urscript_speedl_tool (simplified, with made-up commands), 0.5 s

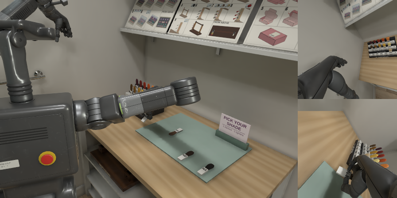R 5 579 1080, 25 95 19, -64 2 77, 10, tips 18 29 107, 18 64 108, 7 45 62, -10 42 56, -22 42 51. L -422 142 1094, 1 100 8, -20 8 -98, 96, tips 15 12 123, 21 -106 124, 4 -106 125, -13 -107 122, -28 -104 102. Base. Camera 650, 1 39 92, 100 -3 0

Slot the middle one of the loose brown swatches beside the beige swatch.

right: speedl(in_tool([-0.048, 0.170, -0.020, 0.03, -0.97, -0.02]), a=5)
right: rq_move(255)
right: set_thumb([0.000, 0.000, 0.000])
right: set_index([0.000, 0.000, 0.000])
right: set_middle([0.000, 0.000, 0.000])
right: set_ring([0.001, 0.003, -0.003])
right: set_little([0.000, 0.000, 0.000])
left: speedl(in_tool([0.001, 0.000, 0.000, 0.00, 0.00, 0.00]), a=5)
left: rq_move(0)
left: set_thumb([0.000, 0.000, 0.000])
left: set_index([0.000, 0.000, 0.000])
left: set_middle([0.000, 0.000, 0.000])
left: set_ring([0.000, 0.000, 0.000])
left: set_little([0.000, 0.000, 0.000])
set_base([0.000, 0.000, 0.000])
